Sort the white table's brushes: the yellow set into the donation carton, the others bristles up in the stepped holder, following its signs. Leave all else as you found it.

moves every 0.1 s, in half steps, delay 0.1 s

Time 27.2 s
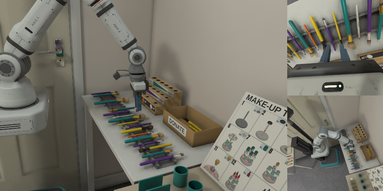C520 R494610498505600501471501596026e431481493

R467540508498478507500
R478538504498488507500
R490526501499494504500
R496510501501498502500
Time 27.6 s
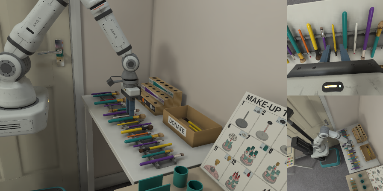C520 R488617499500600500458501591026e434483494

hold
hold
R501520498
R503542495
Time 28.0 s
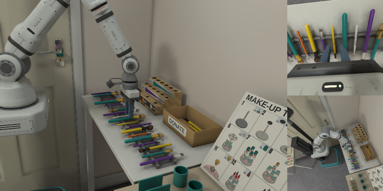C520 R488618499500600500458500591026e435484494

R503552497
R502544499
R500526500
hold
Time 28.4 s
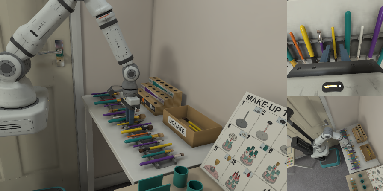C520 R488628499500600500458500591026e441489494

hold
R500498500500500500474
hold
hold
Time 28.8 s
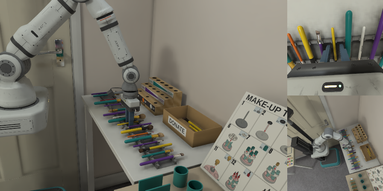C520 R488628499500600500458500591017e441489494

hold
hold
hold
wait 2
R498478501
